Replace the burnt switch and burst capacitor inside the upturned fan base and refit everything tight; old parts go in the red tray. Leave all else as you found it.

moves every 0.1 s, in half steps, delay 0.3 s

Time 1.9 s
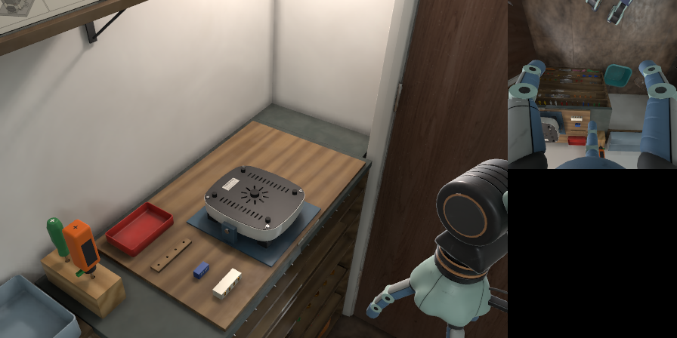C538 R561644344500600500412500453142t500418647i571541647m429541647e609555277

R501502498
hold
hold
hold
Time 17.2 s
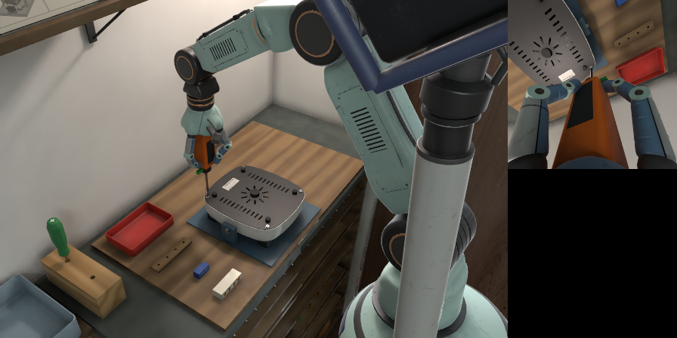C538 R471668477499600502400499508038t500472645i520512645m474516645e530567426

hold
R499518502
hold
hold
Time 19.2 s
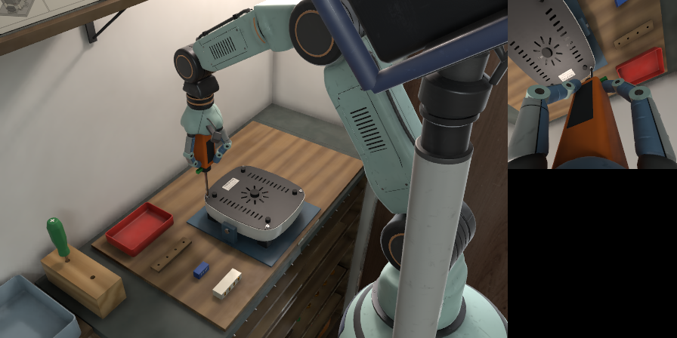C538 R471668478499600501400499508038t500473645i520512645m474516645e530567426

R514470520
R529478541
R543492562498500499500
R556500582
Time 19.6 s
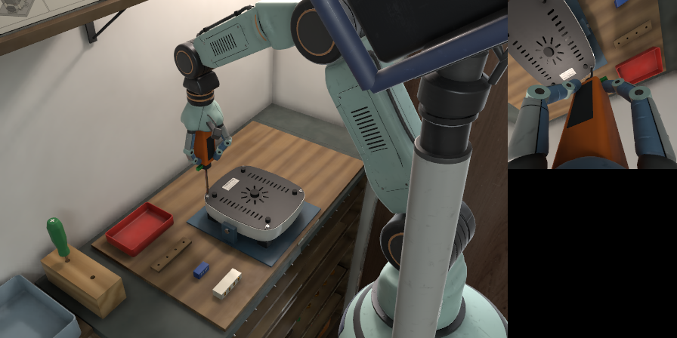C538 R471665478499600501400499508038t500473645i520512645m474516645e531566425

R562500595
R565500594498500499500
R559500585
R544502564500500500500
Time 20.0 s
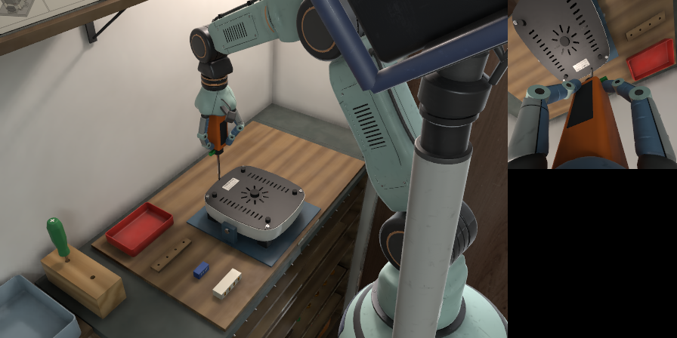C538 R482662493499600500400499508038t500473645i520512645m474516645e534568433

R524502537
R511502515
R505500504
hold
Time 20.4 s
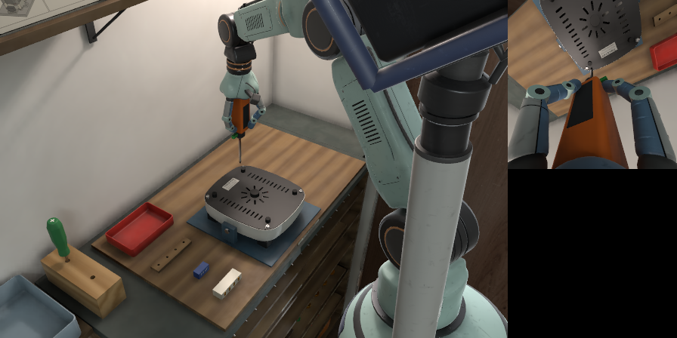C538 R493663509499600498400499508038t500473645i520512645m474516645e537572441

R500498500
hold
hold
hold
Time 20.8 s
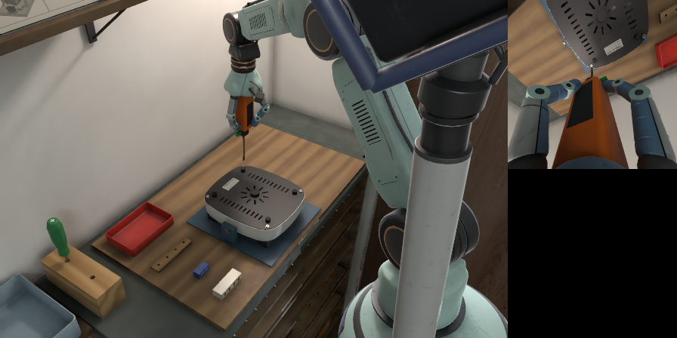C538 R493663511499600499400499508038t500473645i520512645m474516645e537572441

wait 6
R501510498
R501522498
R500526500
R500522500
R500520500
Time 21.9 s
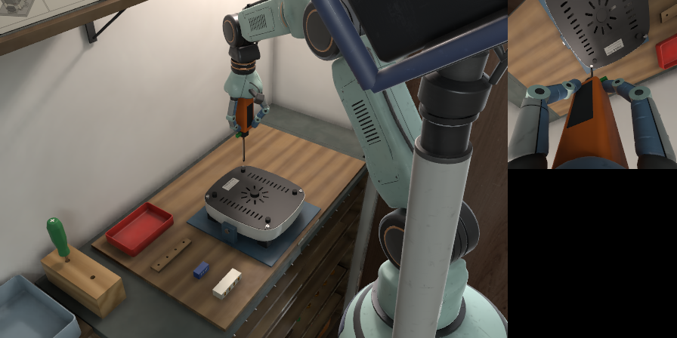C538 R494666510499600499400499508038t500473645i520512645m474516645e536573442

R500518500
R501518498
hold
R500518500
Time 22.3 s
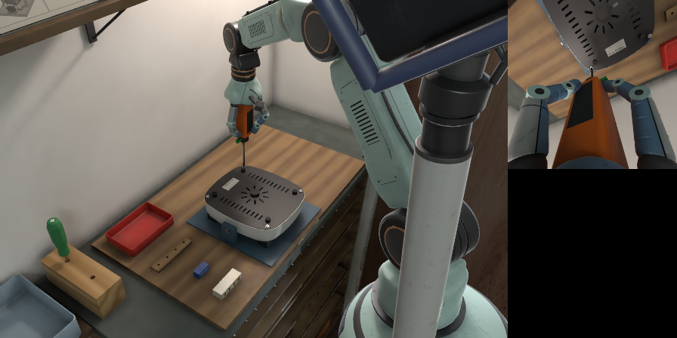C538 R493669510499600499400499508038t500473645i520512645m474516645e536573443

hold
hold
hold
hold
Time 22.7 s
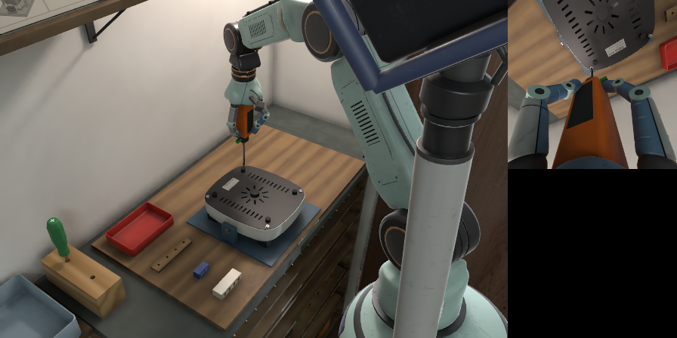C538 R494668510499600500400499508038t500473645i520512645m474516645e536573442

hold
hold
hold
hold
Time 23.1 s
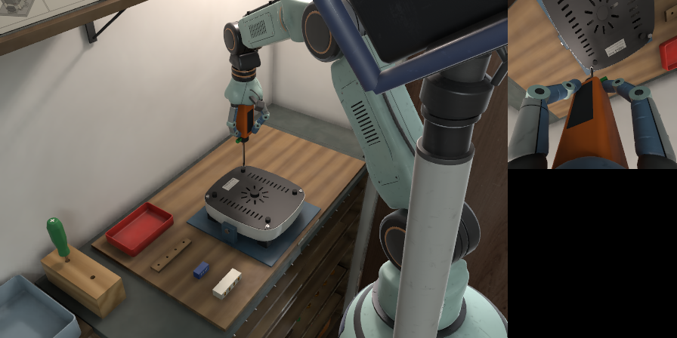C538 R494668510499600500400499508038t500473645i520512645m474516645e536573442

R500520500
hold
R500520500
hold
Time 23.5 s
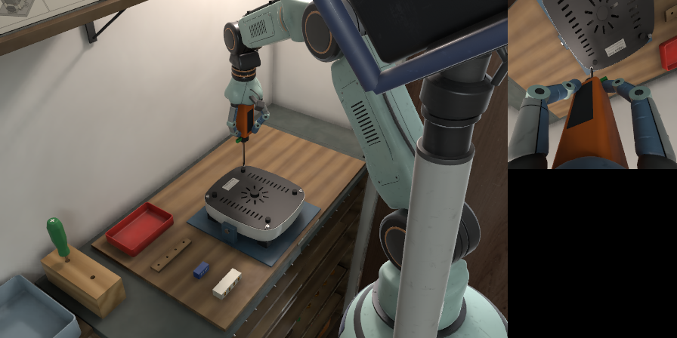C538 R494668510498600500400499508038t500473645i520512645m474516645e536573442

R500520500
hold
hold
hold
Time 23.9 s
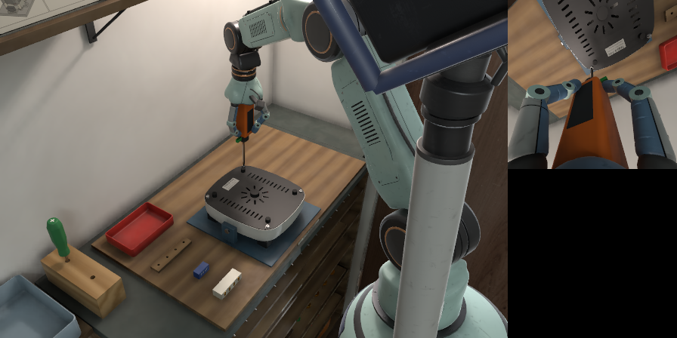C538 R494668510498600500400498508038t500473645i520512645m474516645e536573442

hold
hold
hold
R500522500
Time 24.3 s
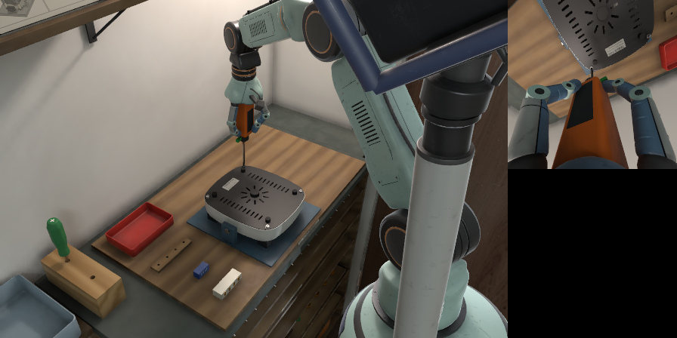C538 R494668510498600500400498508038t500473645i520512645m474516645e536573442

hold
R500522500
hold
hold
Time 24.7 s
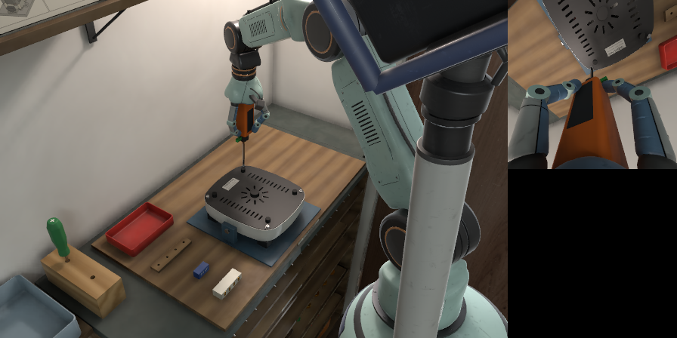C538 R494668510498600500400498508038t500473645i520512645m474516645e536573442

R500520500
hold
hold
hold
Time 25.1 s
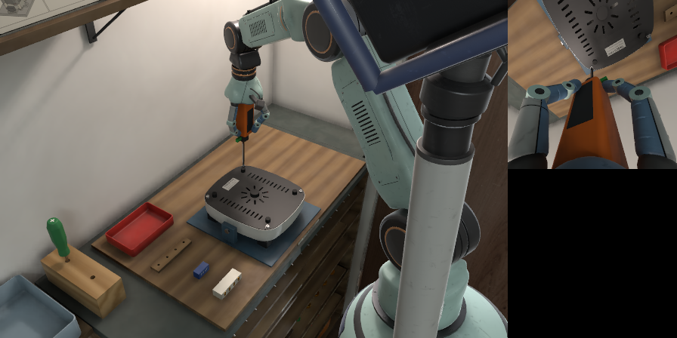C538 R494668510498600500400498508038t500473645i520512645m474516645e536573442

hold
hold
R500514500
R500508500
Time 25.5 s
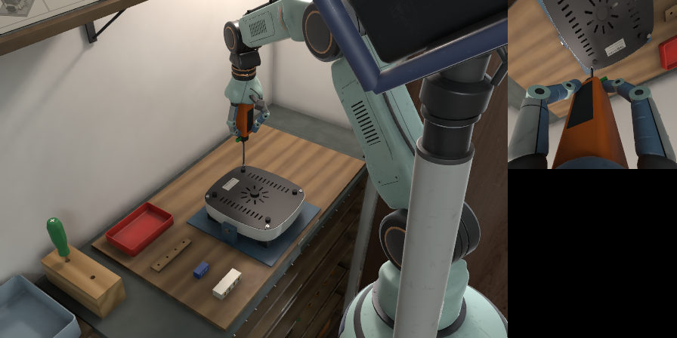C538 R493668510498600500400498508038t500473645i520512645m474516645e536573442

R500504500
R500500500
R500492500
R503484499
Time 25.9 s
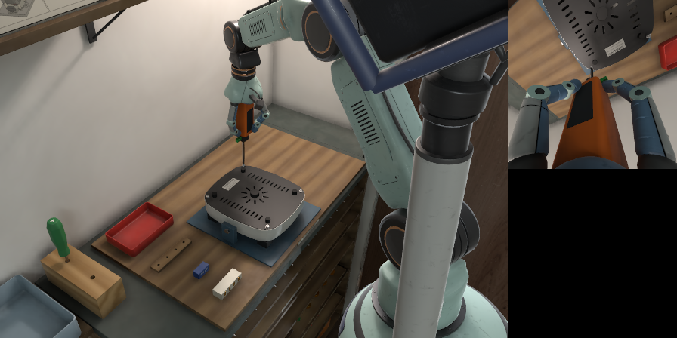C538 R493667511499600499400499508038t500473645i520512645m474516645e536573442

R508474495
R518470488
R535480477
R552492466
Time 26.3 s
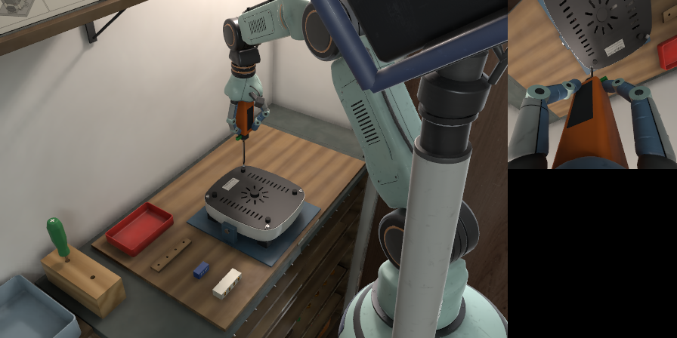C538 R494665510499600499400499508038t500473645i520512645m474516645e537572441

R570498452
R584500445
R588498440
R590498440
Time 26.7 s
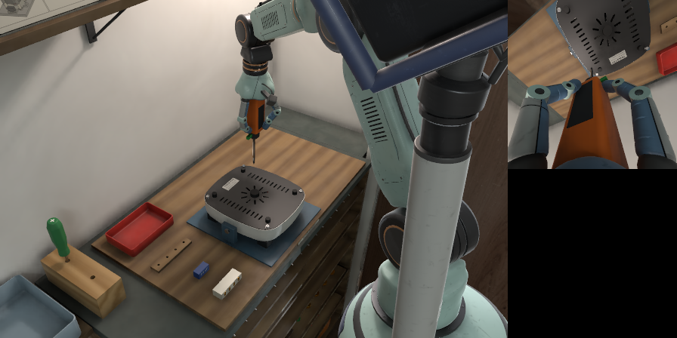C538 R505662503499600499400499508038t500473645i520512645m474516645e543564434

R584498443
R576500448
R555502463
R531502480
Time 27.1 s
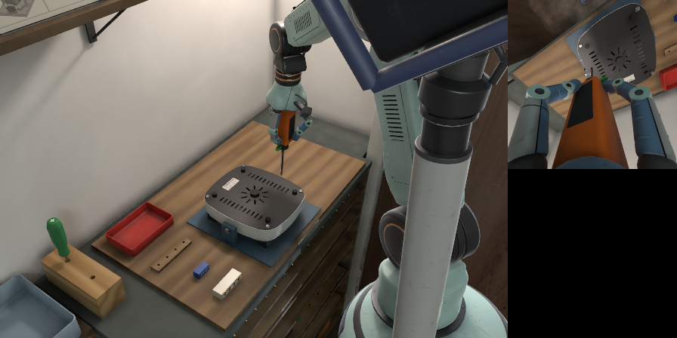C538 R523662490498600499400498508038t500473645i520512645m474516645e553556421

R514502492
hold
R503500499
hold
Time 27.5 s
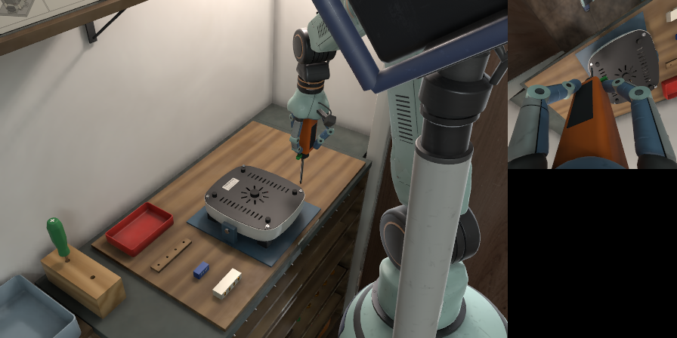C538 R531663485498600499400498508038t500473645i520512645m474516645e556554416

hold
hold
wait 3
R498510499
R496520499
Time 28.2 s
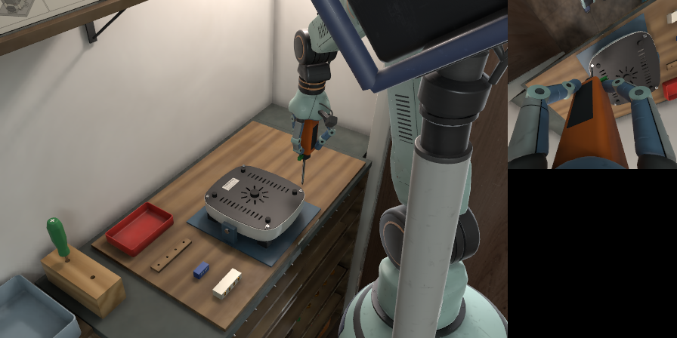C538 R532663484499600499400499508038t500473645i520512645m474516645e556554416

R496524499
R498522499
R500520500
R500518500
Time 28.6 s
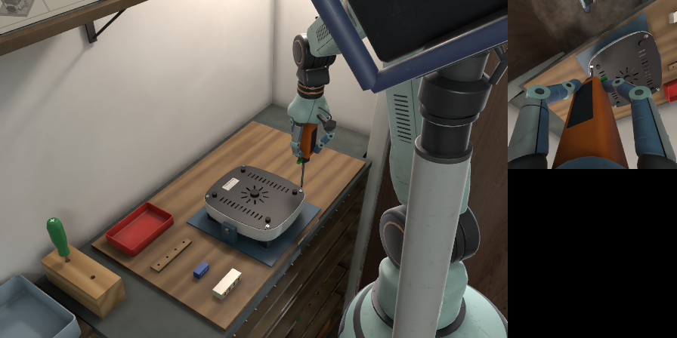C538 R531667484499600499400499508038t500473645i520512645m474516645e555554418

hold
hold
hold
hold
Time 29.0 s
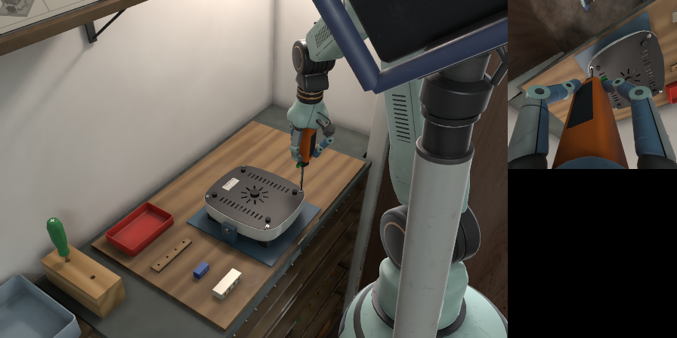C538 R531669484499600499400499508038t500473645i520512645m474516645e555555419

hold
R500516500
hold
hold
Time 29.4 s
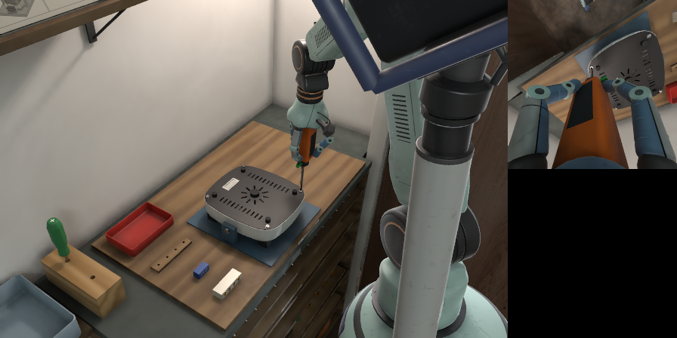C538 R531669484499600499400499508038t500473645i520512645m474516645e555555419

R500516500
hold
R500516500
hold
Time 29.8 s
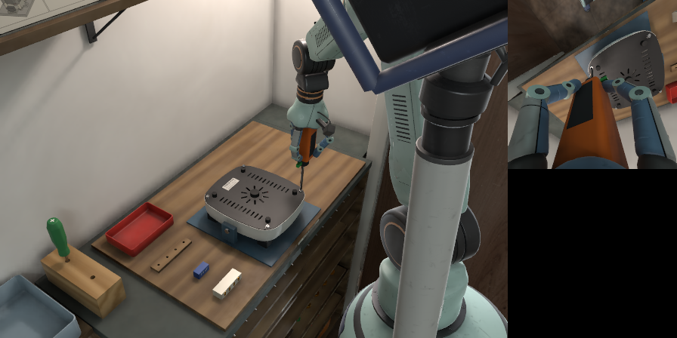C538 R531669484499600499400499508038t500473645i520512645m474516645e555555419

hold
hold
hold
hold
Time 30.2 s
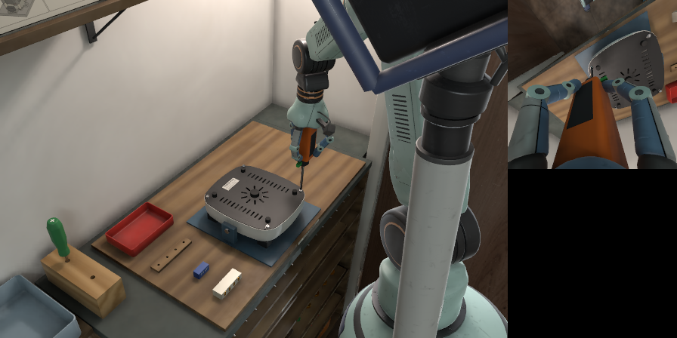C538 R531668484499600499400499508038t500473645i520512645m474516645e555555419

hold
R500516500
hold
hold
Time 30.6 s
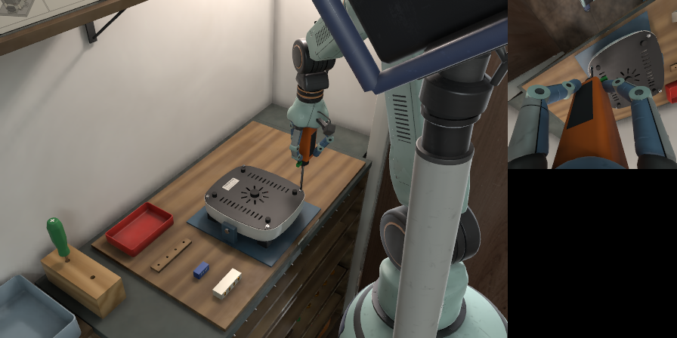C538 R531668484499600499400499508038t500473645i520512645m474516645e555555419

hold
hold
hold
hold
